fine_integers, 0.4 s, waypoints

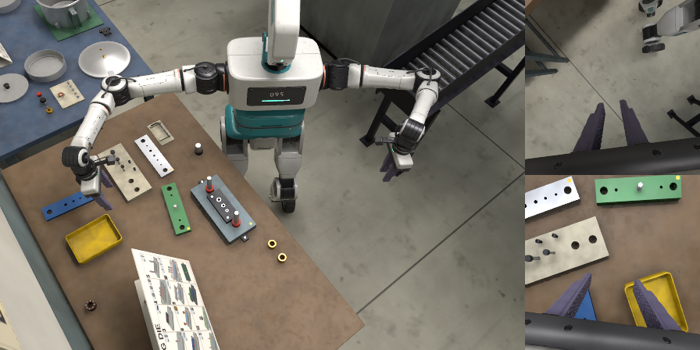R 384 -601 96, -1 15 -99, 100 7 0, 80. L 401 380 182, 0 0 -100, -100 -1 0, 29. Base. Camera 1131 -227 1453, -51 11 -86, 10 99 7
38424,-60126,9608,-20703,-22124,-1545,7967,40056,37987,18202,-22261,22137,-36,2926,0,0,0

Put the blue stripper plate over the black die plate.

35608,-73472,5985,-17294,-25986,-173,7967,40053,37986,18203,-22260,22136,-25,2926,-6,-1,-1
